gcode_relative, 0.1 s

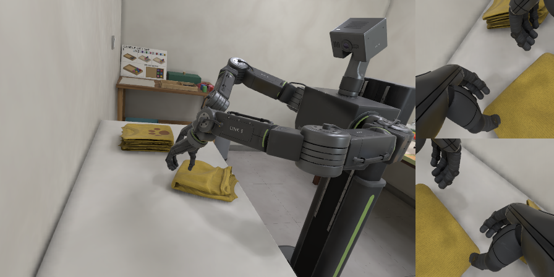R 547 -118 77, -8 11 -99, 99 -12 -9, 35, tips 13 16 104, 18 64 105, 3 64 105, -10 65 102, -23 66 92. L 588 1 77, -13 -4 -99, -85 52 9, 35, tips 13 -16 104, 18 -63 105, 3 -64 105, -11 -65 102, -23 -66 91. Base. Camera 739 701 472, -28 -89 -37, -96 24 15

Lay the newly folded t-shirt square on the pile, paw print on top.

T1 G91 G1 X3.5 Y-1.0 Z-1.8 A0.0 B-0.2 C-0.4 S35.5
T2 G91 G1 X4.1 Y-1.5 Z-1.4 A0.0 B0.0 C-0.4 S35.9
